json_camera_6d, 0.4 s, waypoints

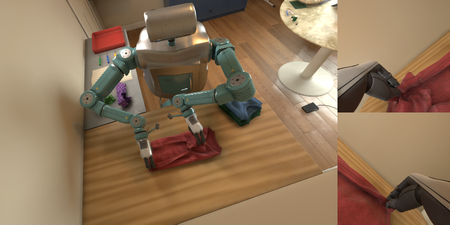R -81 257 785, 21 88 43, 12 41 -90, 0, tips 16 40 125, 22 52 126, 3 47 126. L 152 143 801, 34 82 46, -35 -34 87, 0, tips 14 -39 125, 22 -52 126, 5 -52 126. Base. Camera 818, -12 -54 -83
{"right": {"position": [-0.081, 0.257, 0.785], "rotation": [0.970, -0.240, 0.024, 0.124, 0.411, -0.903], "gripper": 0.000, "thumb": [0.016, 0.040, 0.125], "index": [0.022, 0.052, 0.126], "middle": [0.003, 0.047, 0.126]}, "left": {"position": [0.152, 0.143, 0.801], "rotation": [-0.873, 0.456, -0.176, -0.353, -0.339, 0.872], "gripper": 0.000, "thumb": [0.014, -0.039, 0.125], "index": [0.022, -0.052, 0.126], "middle": [0.005, -0.052, 0.126]}, "base": [0.000, 0.000, 0.000]}

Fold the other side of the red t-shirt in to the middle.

{"right": {"position": [-0.079, 0.262, 0.790], "rotation": [0.970, -0.240, 0.025, 0.133, 0.446, -0.885], "gripper": 0.000, "thumb": [0.020, 0.081, 0.102], "index": [0.017, 0.022, 0.110], "middle": [0.006, 0.033, 0.117]}, "left": {"position": [0.153, 0.149, 0.807], "rotation": [-0.893, 0.423, -0.154, -0.339, -0.407, 0.848], "gripper": 0.000, "thumb": [0.020, -0.080, 0.101], "index": [0.018, -0.024, 0.111], "middle": [0.005, -0.037, 0.117]}, "base": [0.000, 0.000, 0.000]}
